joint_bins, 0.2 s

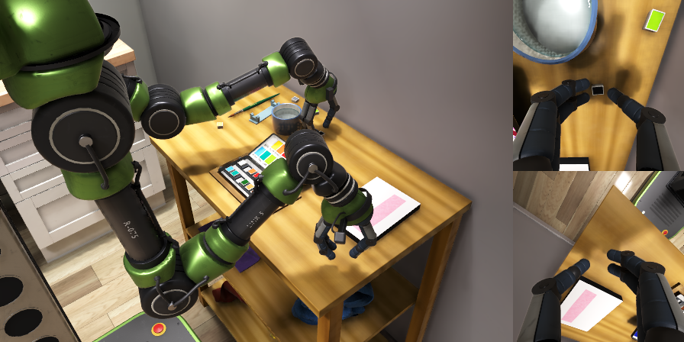R joints 19 0 133 -19 -97 -158, 424 -378 62, 0 0 -100, -65 76 0, 25, tips 0 -21 145, 12 21 147, -12 20 147. L joints -23 38 70 -12 -70 -163, 706 -16 33, 0 0 -100, 100 -9 0, 25, tips 0 22 145, 12 -21 146, -12 -20 147. Torso joints 563. Base. Camera -32 -770 771, 43 63 -65, 79 -61 -6

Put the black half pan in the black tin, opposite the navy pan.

128 128 128 128 128 128 50 128 128 128 128 128 128 128 128 128 128 128 127 128 129 128 51 128 128 128 128 128 128 128 128 128 128 128 128 128
